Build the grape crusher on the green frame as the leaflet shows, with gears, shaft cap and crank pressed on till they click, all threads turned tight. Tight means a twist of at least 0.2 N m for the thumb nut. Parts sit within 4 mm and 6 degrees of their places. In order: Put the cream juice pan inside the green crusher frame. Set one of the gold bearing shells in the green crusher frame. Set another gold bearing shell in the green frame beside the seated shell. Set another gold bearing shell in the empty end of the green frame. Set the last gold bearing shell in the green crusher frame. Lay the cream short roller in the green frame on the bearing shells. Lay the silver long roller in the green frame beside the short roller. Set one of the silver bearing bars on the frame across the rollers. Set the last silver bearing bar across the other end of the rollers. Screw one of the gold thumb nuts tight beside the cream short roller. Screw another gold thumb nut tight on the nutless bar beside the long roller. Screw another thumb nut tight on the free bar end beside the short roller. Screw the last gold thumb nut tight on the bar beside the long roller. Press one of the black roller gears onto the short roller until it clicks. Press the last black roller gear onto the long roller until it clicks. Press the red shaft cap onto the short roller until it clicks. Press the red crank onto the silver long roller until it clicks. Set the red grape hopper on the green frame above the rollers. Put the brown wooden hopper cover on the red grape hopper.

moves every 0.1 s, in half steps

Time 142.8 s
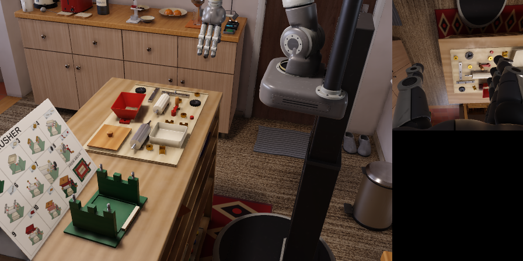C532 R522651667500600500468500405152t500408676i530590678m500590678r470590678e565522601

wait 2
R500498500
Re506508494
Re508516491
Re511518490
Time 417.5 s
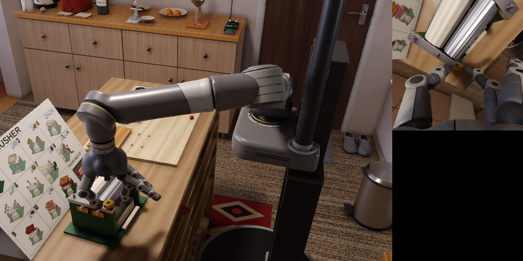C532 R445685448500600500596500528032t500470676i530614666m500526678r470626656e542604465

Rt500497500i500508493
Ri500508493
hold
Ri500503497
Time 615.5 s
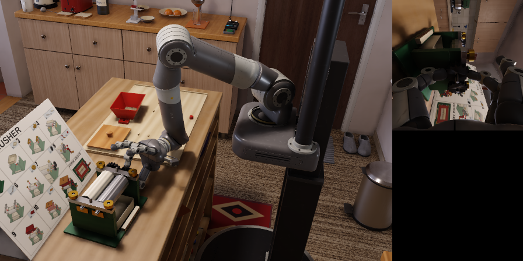C532 R451696490448498414495400506041t500466657i530594676m500530660r470595676e486602523

R500498500
R503498506
R503500511
R504500514
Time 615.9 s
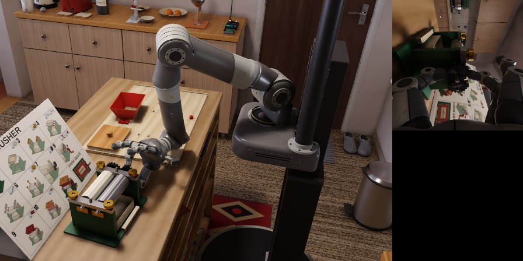C532 R451696491449497414495400506041t500466657i530594676m500530661r470595676e485602525

R503500511
Rt500514494m500476488
hold
R501500505
Rt500510496m500482492
Rt500504499m500493498
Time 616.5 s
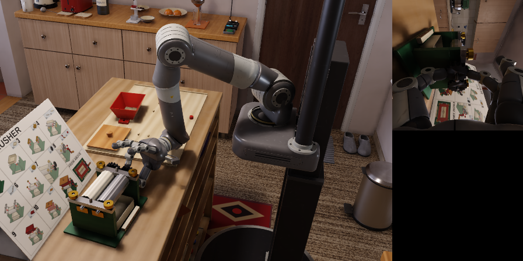C532 R451696492449497414495400506041t500466658i530594676m500530661r470595676e485602526

Rt500499500m500501500
Rt500498500m500502500
Rt500497499m500503499
Rt500496501m500503500
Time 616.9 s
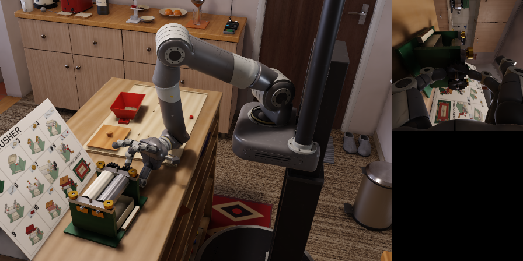C532 R451696493448497414495400506047t500463658i530594676m500533661r470595676e485602526

Rt500494507i500514493m500508506r500515492
Rt500496506i500517491m500506506r500517491
Ri500521488r500519488
Rt500501501i500514490m500500501r500516489
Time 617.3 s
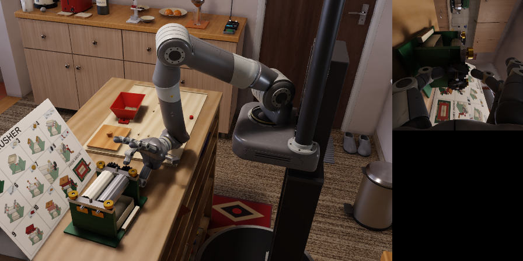C532 R451696493449497414495400506058t500458664i530614666m500540667r470613666e485602526

Ri500512491r500513490
Ri500508493
Ri500506495r500503497
Rr500503497
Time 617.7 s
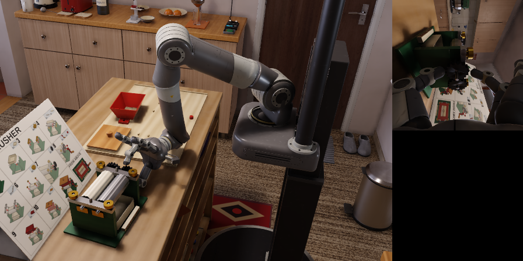C532 R451696492449498414495400506056t500460664i530624657m500539667r470621660e485602526

Rt500499500r500504496
R502500504t500501498m500496494r500503497
R513498522t500511494m500488493
R521498543504498498500m500488494
R519494570517496491500t500509496m500491498r500504496
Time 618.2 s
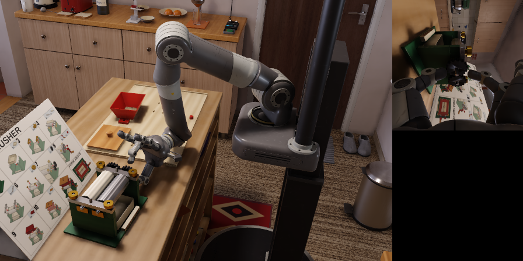C532 R454696497449499414495400505040t500467660i530624657m500530661r470620661e484601531

R513490589528496484500
R516488598534492483500t500503500e536448482
R524488600537486485500t500492503m500498499
R538490590542478499500t500502500m500499500
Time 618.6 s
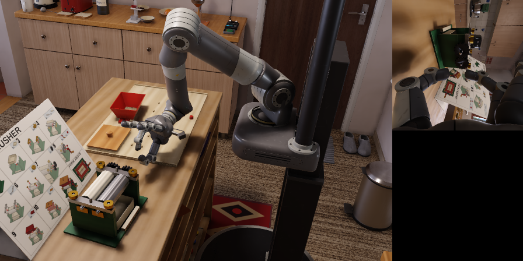C532 R458694518456526414484403479032t500470658i530624657m500525660r470620661e492590529

R550490576547468514500
R562492564546460520500t500505499
R564492557542456523500
R558494562539452521500
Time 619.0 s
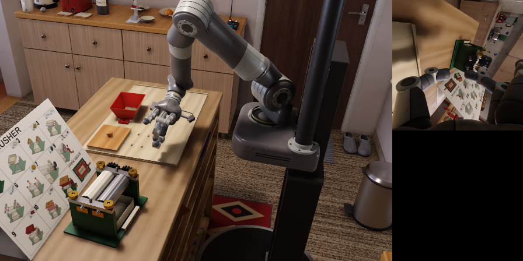C532 R469693532471547416504413450029t500472658i530624657m500525660r470620661e500580533

R551494572535448516500
R543496584533446510500
R538496592532446505500
R538496597531450499500
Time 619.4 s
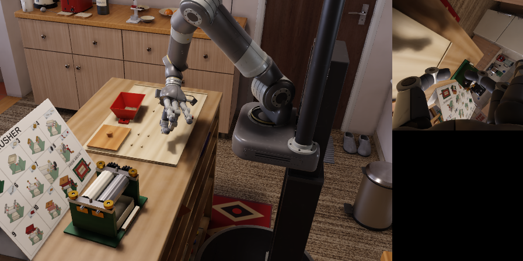C532 R481692552499567426540432438029t500473658i530624657m500525660r470620661e504575538

R539498600531454495500
R537502599531460495500
R535504598530464497500
R534506597529462506500
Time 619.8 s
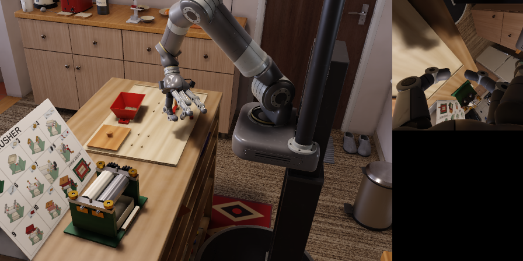C532 R490693574520582446558445439029t500473658i530624657m500525660r470620661e504574540

R532508596527456514500
R533508594526450520500
R529512592524446526500
R528520593526446527500
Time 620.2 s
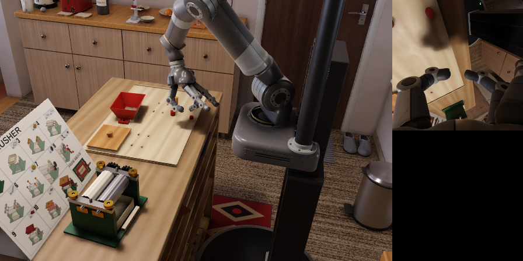C532 R497695595521593469584466457028t500473658i530624657m500525660r470620661e508571542

R526528597526448527500
R522540592526454527500
R519552581527460525500
R512552554523470520500
